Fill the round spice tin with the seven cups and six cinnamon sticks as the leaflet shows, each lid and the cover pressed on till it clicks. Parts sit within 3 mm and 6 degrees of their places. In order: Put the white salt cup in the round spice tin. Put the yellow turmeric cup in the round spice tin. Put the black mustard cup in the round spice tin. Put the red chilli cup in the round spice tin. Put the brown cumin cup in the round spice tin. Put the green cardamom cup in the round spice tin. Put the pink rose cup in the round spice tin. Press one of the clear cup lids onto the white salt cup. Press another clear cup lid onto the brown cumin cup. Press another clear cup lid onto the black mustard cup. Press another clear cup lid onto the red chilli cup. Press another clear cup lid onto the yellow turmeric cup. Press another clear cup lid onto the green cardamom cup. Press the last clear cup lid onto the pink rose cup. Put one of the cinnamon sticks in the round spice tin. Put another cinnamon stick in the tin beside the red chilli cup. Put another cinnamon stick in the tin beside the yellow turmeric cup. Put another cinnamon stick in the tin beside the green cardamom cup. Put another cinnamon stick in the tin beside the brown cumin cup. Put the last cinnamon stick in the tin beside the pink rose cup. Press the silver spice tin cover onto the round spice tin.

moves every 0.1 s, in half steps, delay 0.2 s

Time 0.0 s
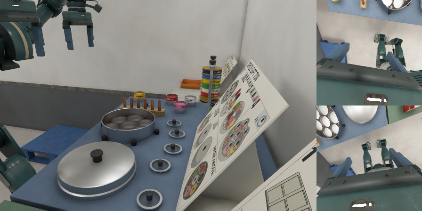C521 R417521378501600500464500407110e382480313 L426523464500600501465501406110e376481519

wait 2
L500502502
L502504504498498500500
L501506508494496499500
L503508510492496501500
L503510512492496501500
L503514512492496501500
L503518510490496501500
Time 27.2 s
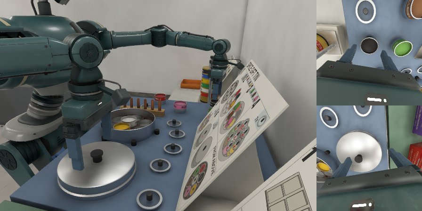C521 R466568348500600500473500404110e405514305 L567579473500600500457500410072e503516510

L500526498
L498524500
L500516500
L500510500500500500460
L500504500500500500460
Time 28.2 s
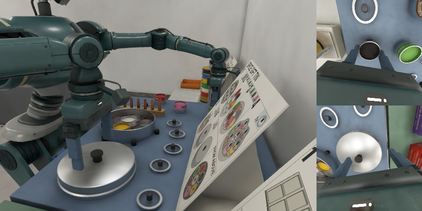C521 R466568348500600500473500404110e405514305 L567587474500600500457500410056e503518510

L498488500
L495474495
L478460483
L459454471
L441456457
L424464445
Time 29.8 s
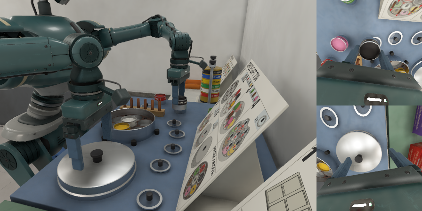C521 R466568348500600500473500404110e405514305 L517571435501600500457501410056e502503508

L411498435
L413500436500500502500
L419500438
L426504445
L446506460
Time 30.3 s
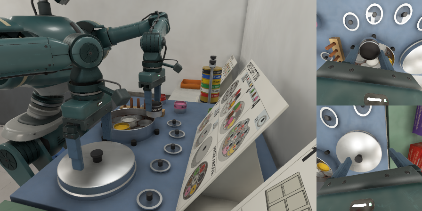C521 R466568348500600500473500404110e405514305 L494570418500600501457501410056e503500490

L469508476e496496469
L485506488
hold
hold
hold
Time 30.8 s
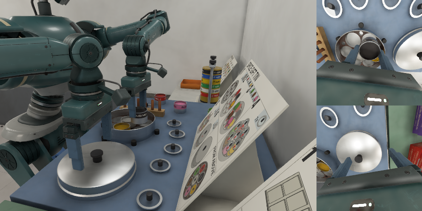C521 R466568348500600500473500404110e405514305 L485572411500600500457500410056e502500482

L502512502
L504524502
L502534502
L500538500
L500536500
L500528500
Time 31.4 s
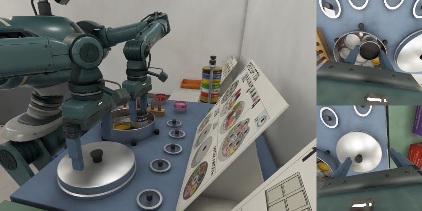C521 R466568348500600500473500404110e405514305 L486577412500600500457500410056e503504482

L500522500
L500518500
L500514500
L500510500
hold
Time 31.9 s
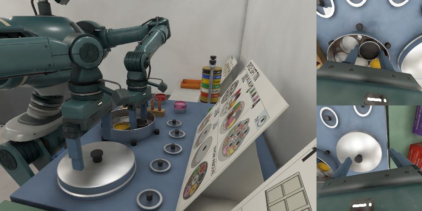C521 R466568348500600500473500404110e405514305 L486584412500600500457500410056e503507481

hold
hold
L500500500500500500510
L500500500500500500504
hold
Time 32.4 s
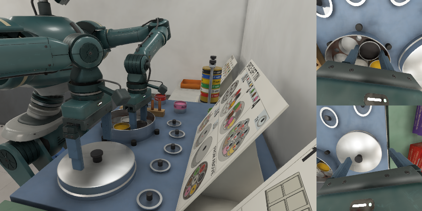C521 R466568348500600500473500404110e405514305 L486585412500600500457500410062e503508481

hold
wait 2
L500492500
L500478500
L502464504500504500500
L504454515500510500500e497470522
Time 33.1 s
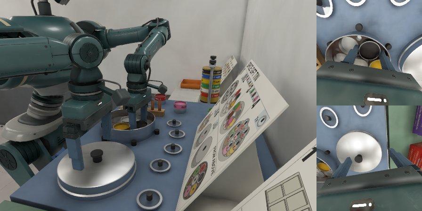C521 R466568348500600500473500404110e405514305 L486584412500600500457500410060e503507481

L508454537500518500500
L514460566500528500500
L520470589500534500512
L522478601500534500500
L524486607502534500500e481496613
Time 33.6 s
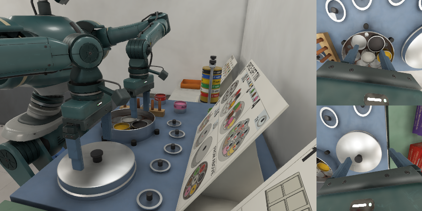C521 R466568348500600500473500404110e405514305 L488573422500600500443500418060e503501497

L526492610502534500500
L526496608502534500500
L526498608502534500500
L526502608500534500500
L526504610500534500500e436522601
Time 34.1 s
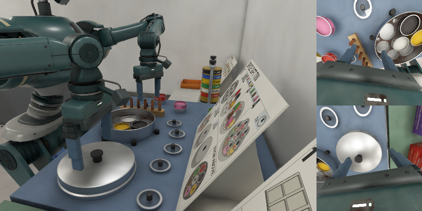C521 R466568348500600500473500404110e405514305 L495570451500600500420500440072e495503528

L526506608502534500500e431522593
L526508608502536498500e426528584
L526516604502534498500e427532570
L523524595502534500500e433530557
L518526571502532500500
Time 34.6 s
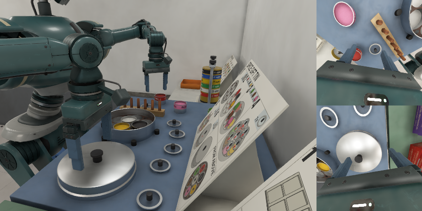C521 R466568348500600500473500404110e405514305 L501571481500600499405500469072e475511553

L511528542502526498500
L506522519500518498500
hold
hold
hold
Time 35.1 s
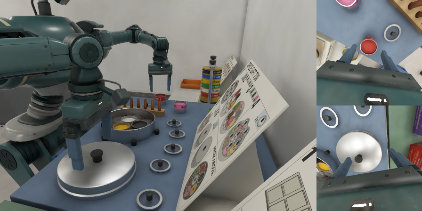C521 R466568348500600500473500404110e405514305 L505578494500600499400500492072e467515559

hold
hold
L500500498
hold
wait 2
L500508498
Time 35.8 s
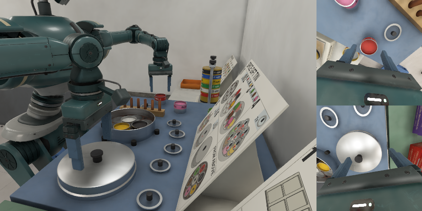C521 R466568348500600500473500404110e405514305 L505578494500600500400500492072e468515559

L503518494
L502526496
L500528498
L500526500
L500522500
L500516500
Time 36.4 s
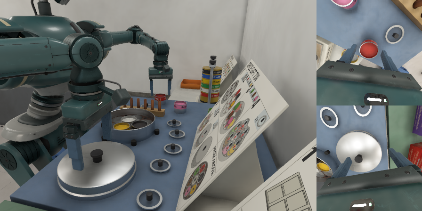C521 R466568348500600500473500404110e405514305 L505583493500600500400500491072e469516558

L500508500500500500460
L500504500500500500460
L500504500500500500460
L500502500500500500460
L500502500500500500490
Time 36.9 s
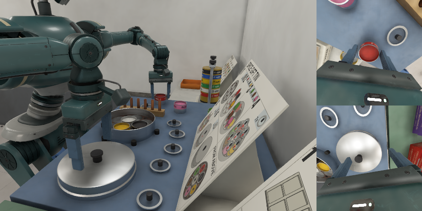C521 R466568348500600500473500404110e405514305 L505587493500600500400500491057e470517558

L500502500500500500490
L500500500500500500490
L500488500500504500500
L498474498500510500500
L497450492500518500500
L496434483500526500500
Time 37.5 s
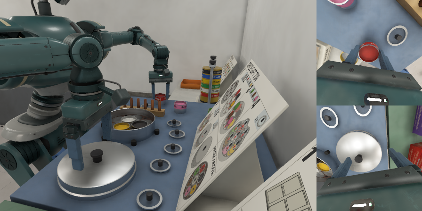C521 R466568348500600500473500404110e405514305 L505585493500600500400500494056e469516558

L494432469502530500500
L489438454502532500500e533466472
L485450440500532500500
L482460429500530500500
L481470417500530500500
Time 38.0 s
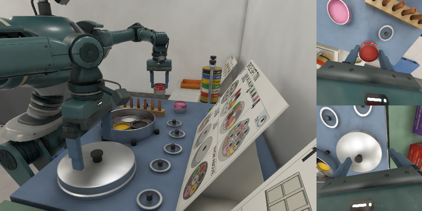C521 R466568348500600500473500404110e405514305 L503569485500600500402500519056e475509553

L480480409500532500500
L477490403500532500500e562470419
L476496399500530500500e559470408
L478498399498530500500e551478405
L478504399498532502500e544482400
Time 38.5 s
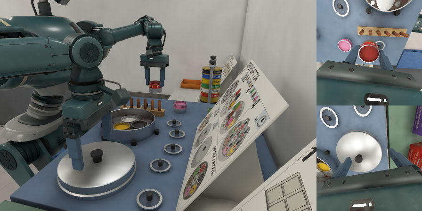C521 R466567348500600500473500404110e405514305 L497563461500600501412500547056e492501532

L478510399500532500500e540494396
L477516401500530500500e533500393
L482524413498530500500
L486530430498530500500
L491530457498526500500
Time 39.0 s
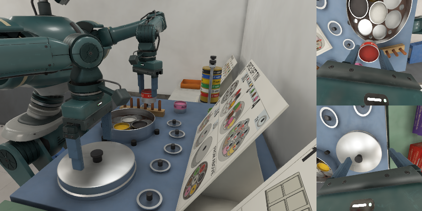C521 R466568348500600500473500404110e405514305 L491565434500600501429499570056e501500505

L496526481500520500500
L498516496500512500500
hold
L500500500
hold
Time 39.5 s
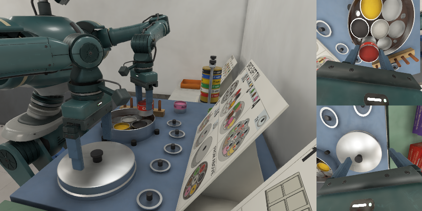C521 R466568348500600500473500404110e405514305 L490572426500600500443500582056e503503498

L500502500
L500512500
L500524500
L500534500
L500538500
L500534500
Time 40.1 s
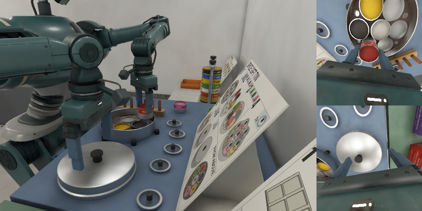C521 R466568348500600500473500404110e405514305 L490576425500600500443500582056e504506497

L498528500e502508498
L500524500
L500518500
L500514500
L500510500
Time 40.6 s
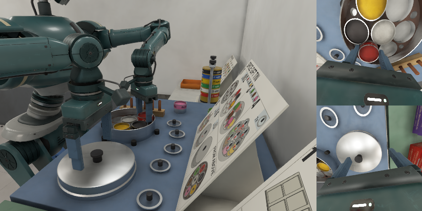C521 R466568348500600500473500404110e405514305 L490584425500600500443500582056e504509496

hold
hold
hold
L500500500498500500510
L500500500498500500505
hold
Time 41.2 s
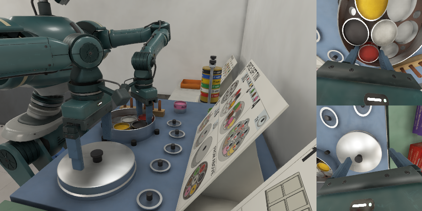C521 R466568348500600500473500404110e405514305 L490585425500600500443500582056e504510496

hold
hold
hold
L500492500
L500478500
L502454500502502498500
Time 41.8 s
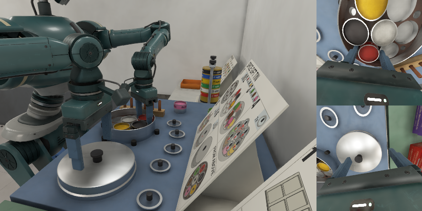C521 R466568348500600500473500404110e405514305 L490585425500600500443500582061e504510496

L506426503504504496500
L516410504505508495500e489446507
L531414508505514491500e487448509
L547430511505516489511e488462513
L563452515507516489500e492478515
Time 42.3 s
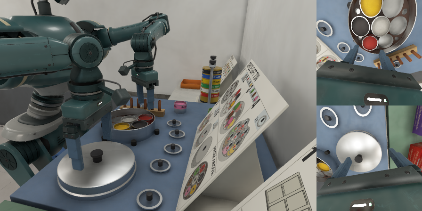C521 R466568348500600500473500404110e405514305 L493566426505600502448500586061e502499498

L581472517507516489500e496492516
L596488519505518489500e498500518
L606498520505518489500e500506516
L611500519505516489500e501508510
L611500517504516486500e502508502
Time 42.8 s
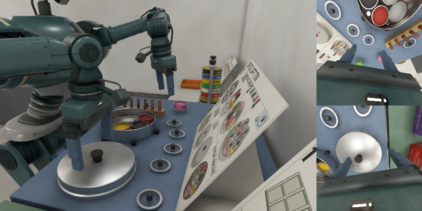C521 R466568348500600500473500404110e405514305 L516558432515599506463500593072e501497502

L613498513504516486500e502508500
L613500511504516486500e505512491
L616500507504518486500e506514483
L616500505502518486500e507516479
L614500505502516486500e505516474
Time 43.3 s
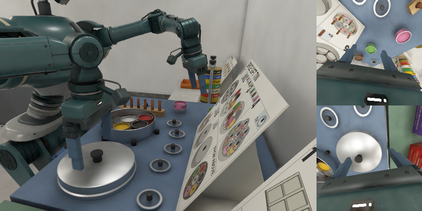C521 R466568348500600500473500404110e405514305 L546558436527596507478499597072e502500501

L614504503502516484500e506518464
L613508501502518484500
L602518502502518486500
L591532500500516486500
L573550498500516484500
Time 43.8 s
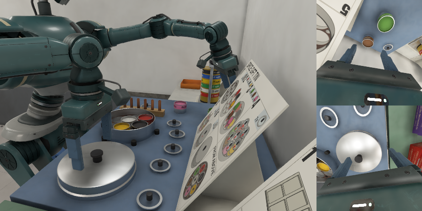C521 R466568348500600500473500404110e405514305 L576560437538592503493499600072e504506491

L553564498498518486500
L530564498497516488500
L514552498499512488500
L504532496499508492500
hold
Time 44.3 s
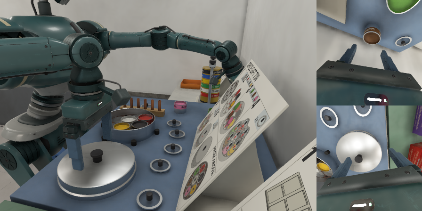C521 R466568348500600500473500404110e405514305 L588575438548587497507500600072e505517488

hold
hold
hold
L498512504500502500500
L497524508
L499532506500500500500e502510502
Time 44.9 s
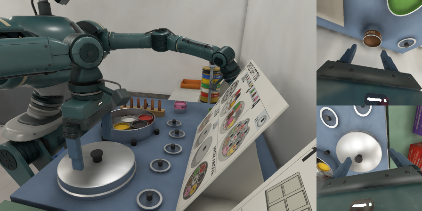C521 R466568348500600500473500404110e405514305 L588577438550587496509500600072e505518489

L500532500e501510494
L500530498
L500526500
L500516500
L500508500500500500460
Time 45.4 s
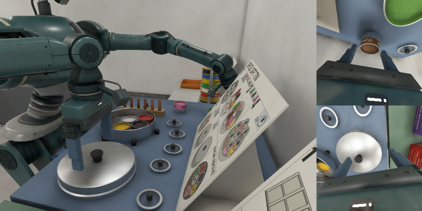C521 R466568348500600500473500404110e405514305 L588585439550587495509500600072e505522489

L500504500500500500460
L500502500500500500460
L500502500500500500460
L500500500500500500490
L500500500500500500490
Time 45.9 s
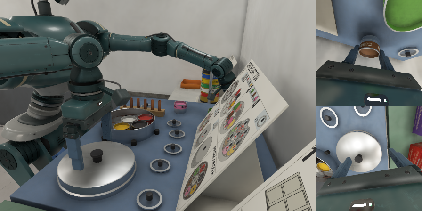C521 R466568348500600500473500404110e405514305 L588587439550587495509500600057e505522488

L500498500500500500490
L500486500500496500500
L500468500500490500500
L500440500500480500500
L498414500500472500500
L496398500500468500500
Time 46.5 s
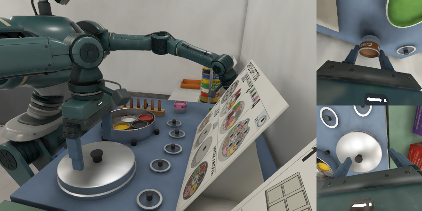C521 R466568348500600500473500404110e405514305 L588580439550587499501500600056e505519488

L496390502500466500500e492440465
L494390503500466500500
L488394501500466500500
L482412500500466500500
L476434501502466500500
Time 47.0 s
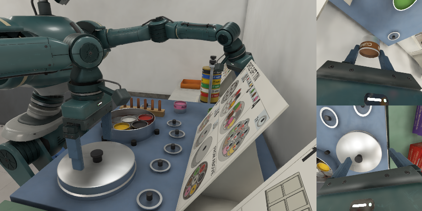C521 R466568348500600500473500404110e405514305 L586551439547587514470501596056e502505479

L459466503502466500500
L441488501500466500500
L417500504500466500500e500470538
L397502502500466500500e497466544
L389504503500466502500e496472538
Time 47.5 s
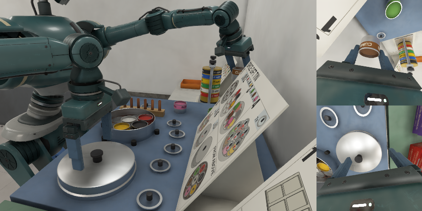C521 R466568348500600500473500404110e405514305 L572542439541586529442500581056e501497479

L387504503500466502500e495478528
L387502501500466502500e496484520
L387502499500466502500e491474511
L385502499500466504500e480454500
L387502499500466502500e474448495
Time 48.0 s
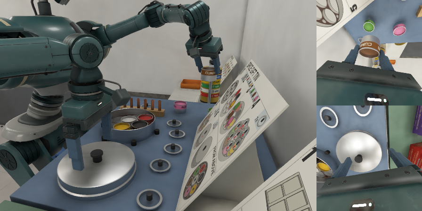C521 R466568348500600500473500404110e405514305 L543542439531586540419501559056e499490487

L385504499500466502500e471448489
L385504499500464502500e475458489
L386502497500464504500e481472490
L386502495500466504500e487480490
L386502495498466502500e487482488
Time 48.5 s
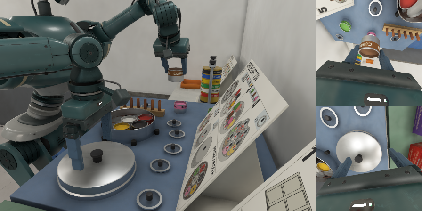C521 R466568348500600500473500404110e405514305 L512542438516586548405501531056e493478484

L386502493500466502500e485482486
L386502493500466502500e484484482
L388502491500466502500e484482482
L396502490500464502500e484482482
L409504489498464502500
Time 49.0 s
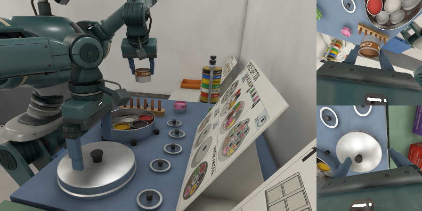C521 R466568348500600500473500404110e405514305 L482542436501586550400501501056e488473480

L430514492498466502500e501504490
L452530494500466502500
L468562496500466504500
L478588497498466502500
L486598498498466500500e522540486
